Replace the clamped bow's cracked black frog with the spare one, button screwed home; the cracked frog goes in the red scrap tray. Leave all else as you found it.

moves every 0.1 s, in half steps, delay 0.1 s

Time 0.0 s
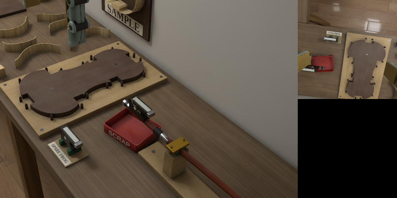C539 R457597422500600500436500577176e375446367

hold
R507506499496492500500
R521514498490478502500
R529520500486468502500
R531520499484464501500
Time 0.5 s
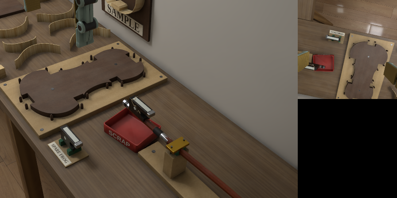C539 R460599422499600496428503570176e377449369

R530518496485466500500
R530520496485466500500
R530520496485466500500
R529518498485466500500
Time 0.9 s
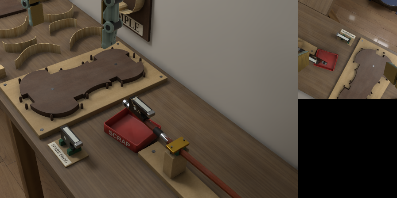C539 R466603421501599485412508548176e383457375

R530518496485466500500
R530520496485466500500
R531520499486466498500
R529520498486466498500
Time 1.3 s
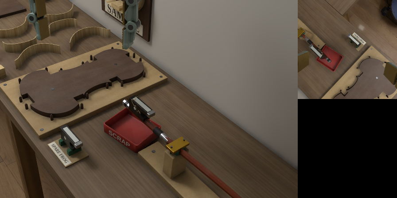C539 R473607420505597475403511522176e387464381

R528518497483466499500
R530518496483466499500
R531520499485466500500
R529518498486466498500
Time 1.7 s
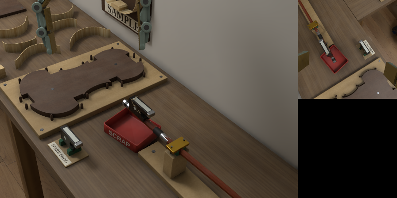C539 R480611420512593466401511495176e389470386

R529520498486466498500
R529518498486466498500
R532518497485466500500
R530518496485466500500
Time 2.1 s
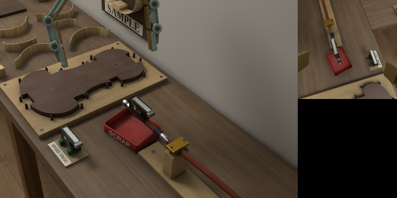C539 R486615420521590461405508469176e391475390

R529518498486466498500
R529520498486466498500
R528518497486468498500
R527516499487470499500
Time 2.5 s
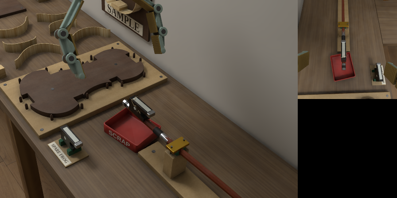C539 R493619419530585457416503446176e392479393

R518510499491478500500
R507504499496490498500
R502502501
hold
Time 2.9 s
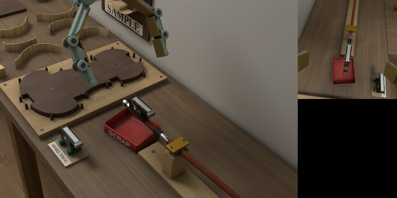C539 R496621419536583457424500435176e392481394

R500500500500500500500
hold
R500500500500500500460
R496512505492500494460
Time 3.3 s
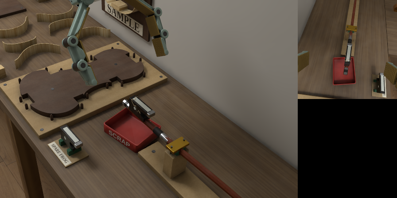C539 R496621419536583457424500435176e392480394

R488526512481502484460
R481536522473502477460
R481536522468500474460
R482536520466500473460
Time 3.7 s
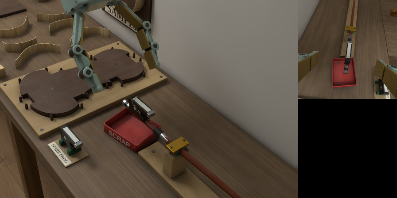C539 R493626422544572447423500436133e390487403

R481538522468500474460
R482536520468500474460
R484538517468500474460
R490544513466500473460
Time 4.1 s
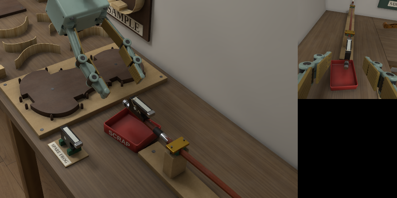C539 R489634426555550433423500436076e388505418

R491544509469500472462
R496542505470500475500
R498538499473500478500
R501528498481498484500
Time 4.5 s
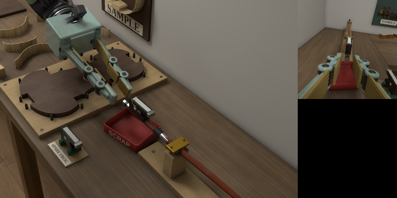C539 R488642427561525425422500437030e387530430

hold
R499502497
hold
hold
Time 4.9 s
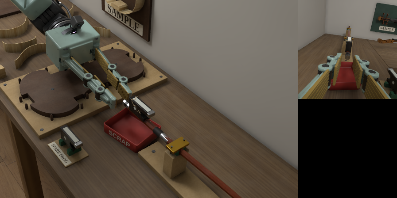C539 R488645427563517424423500436030e387540432

hold
R504500495521506474493
R508500493542512447500
R509500491551516438500
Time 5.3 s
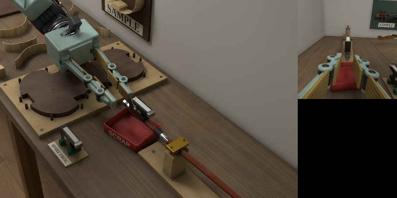C539 R489645427563517424422517439030e388540432

R506500492551514438500
R506500492551514438500
R506498492551514438500
R506500492551514438500
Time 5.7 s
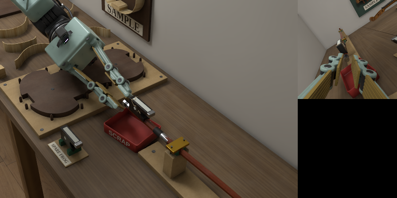C539 R490645425563517424438570465024e389540431

R506500492551514438500
R506500492551514438500
R506500492551514438500
R504500495551514438500
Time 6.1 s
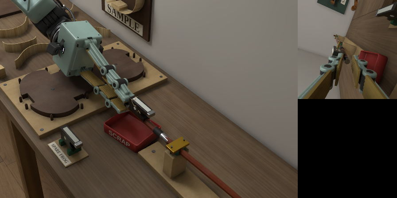C539 R492645423563517424477597503024e390539430

R503500499551516438500
R500500500547514442500
R501500498528508464500
hold
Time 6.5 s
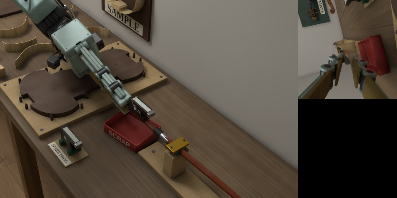C539 R492645423563517424521590538024e390539430

R500500500
R500500500500500500500
hold
R500500500
R500500500499500502487
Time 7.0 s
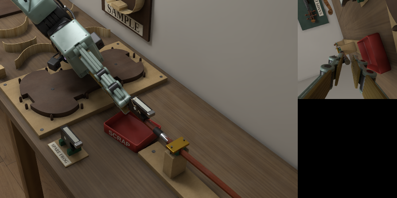C539 R492645422563517424523589539024e391539429

hold
R500500500500500500500
hold
hold
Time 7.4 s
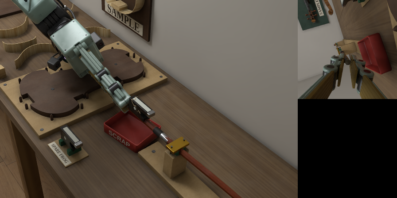C539 R492645422563517424523589539014e391539429

hold
R499502502497498505496
R499502502481494527500
R499502502463488551500
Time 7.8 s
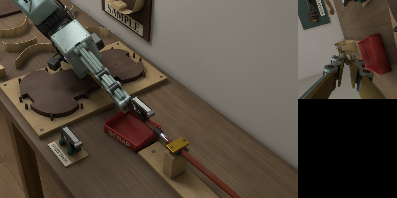C539 R492645422562516423520591535014e391540430

R499502502453484564500
R501502503451484568500
R501502503451484568500
R501502503452484566500
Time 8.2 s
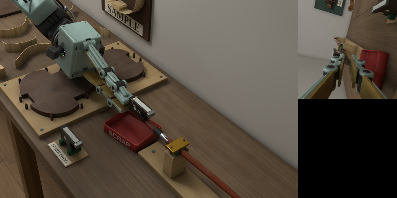C539 R492645422562516423475597500014e391540430

R499502502452484566500
R499502502450486565500
R499502502450488565500
R499502502450488565500
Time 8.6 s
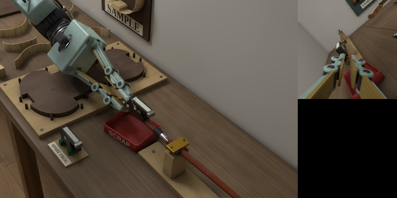C539 R492645422563516424437568462013e390539430

R499502502452488566500
R500502500450488565500
R500502500450486565500
R500502500450486565500
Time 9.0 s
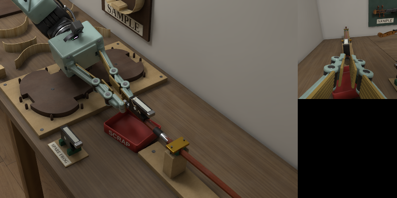C539 R492645422563517424422514439013e390539430

R500502500450486565500
R500502500449486562500
R500502500451484563500
R500502500451484563500
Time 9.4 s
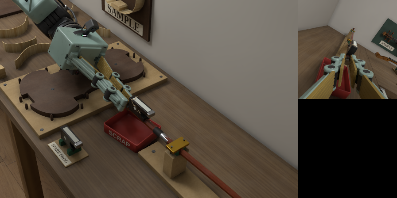C539 R492645422562517423436454438013e391540430

R500502500451484563500
R500502500450484565500
R500502500450484565500
R500502500452484566500
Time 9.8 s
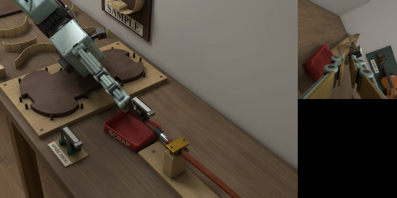C539 R492645423562516423474412460014e391540430

R500502500453484564500
R500502500453484564500
R500502500453484564500
R500502500456488561500
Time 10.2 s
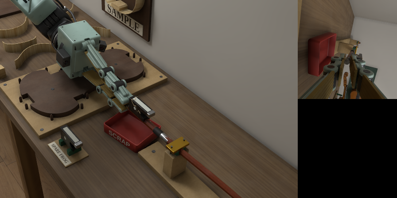C539 R492645423563516424521402497014e390540430

R500502500473492540500
hold
hold
hold
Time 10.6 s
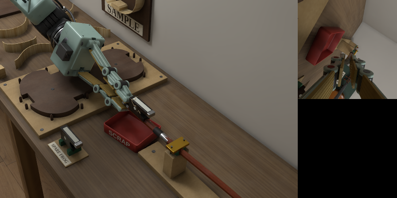C539 R492645423563516424542411516014e390540430

R500502500524508476510
R501502498546514448500
R501502498554514437500
R500498500554514437500
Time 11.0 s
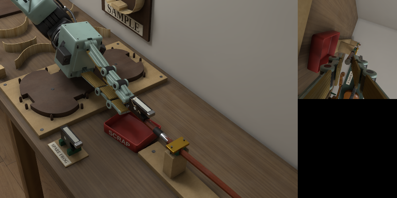C539 R492645422563517424519402494024e390540430

R499498502553514438500
R500500500551514438500
R500502500551514438500
R500502500551514438500
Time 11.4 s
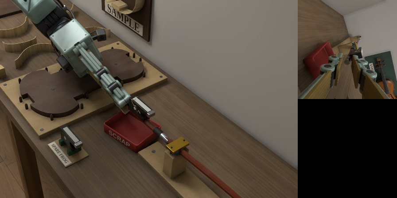C539 R492645422563517424472414457024e390539430

R500498500551514438500
R500500500551514438500
R500500500551514438500
R500500500551514438500
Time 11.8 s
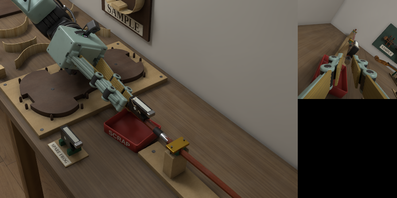C539 R492645422563517424435458437024e390539430

R500500500551516438500
R500500500550516439500
R500500500548514439500
R500500500549514437500
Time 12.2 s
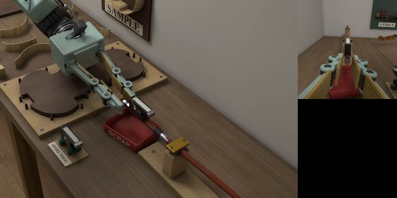C539 R492645423562518424422517440024e390539429

R500502500551514438500
R500500500551514438500
R500498500551514438500
R500500500551514438500
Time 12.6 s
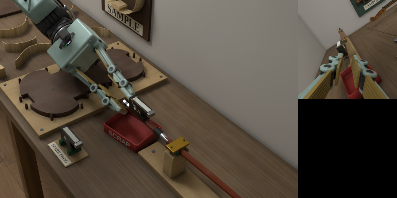C539 R492645423563517424438570465024e390539430

R500500500551514438500
R500500500549514437500
R500500500549514437500
R500500500550514439500
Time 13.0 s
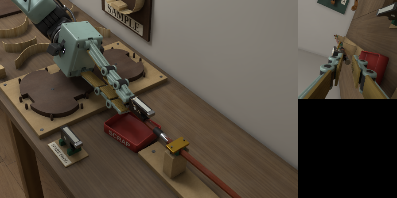C539 R492645422563517424477597503024e390539430

R500500500550514439500
R500500500547514442500
R500502500530508463500
hold
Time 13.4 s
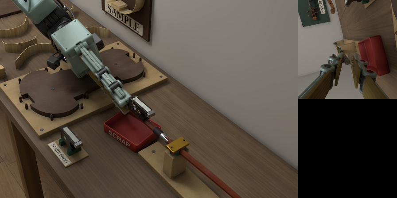C539 R492645423563517424521590537024e390539430

hold
hold
R500500500478496527488
R500500500458490553500
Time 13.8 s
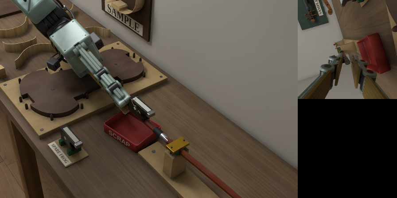C539 R492645422563517424521590538024e390539430

R500500500449486562500
R500500500449484562500
R499502502448484564500
R499502502450486565500
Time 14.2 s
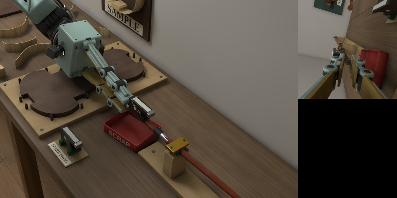C539 R492645422563517424474597500015e390539430

R500502500451488563500
R500502500451486563500
R500502500451486563500
R500502500451486563500
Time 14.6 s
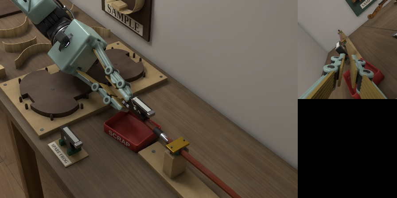C539 R492645423563517424437567462014e390539430

R500502500451488563500
R500502500450488565500
R500502500451486563500
R500502500451486563500
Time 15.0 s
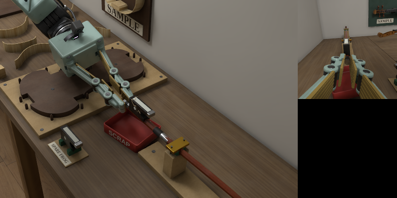C539 R492645423562517424422513439013e390539430

R500502500451486563500
R500502500449486562500
R500502500449484562500
R500502500451484563500
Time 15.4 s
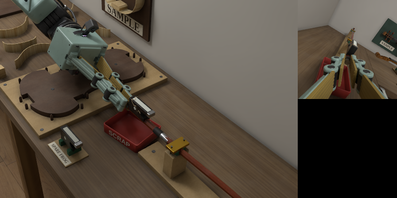C539 R492645423562517424436454438013e390540430

R500500500451486563500
R502502501451486563500
R502502501451484563500
R502502501450484565500
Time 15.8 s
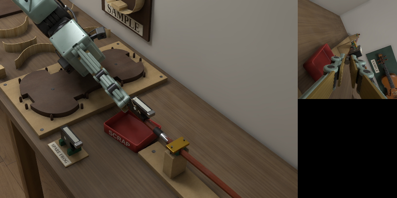C539 R492645423562517423474412460014e390540430

R502502501451484563500
R502502501451484563500
R502502501453484564500
R500502500454486560500
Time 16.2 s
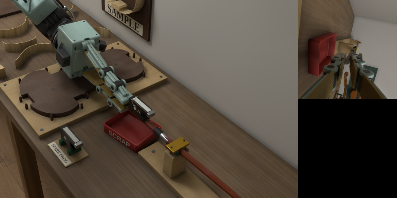C539 R492645423563516424521402497014e390540430

R500502500473492538500
R500502500491498514500
R501502498501500503500
hold
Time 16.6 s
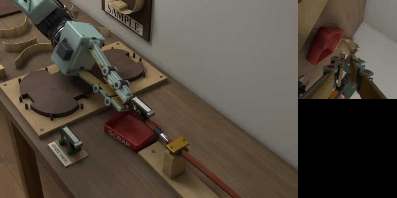C539 R492645423563516424542411516014e390540430

R500500500500500500500
hold
hold
hold
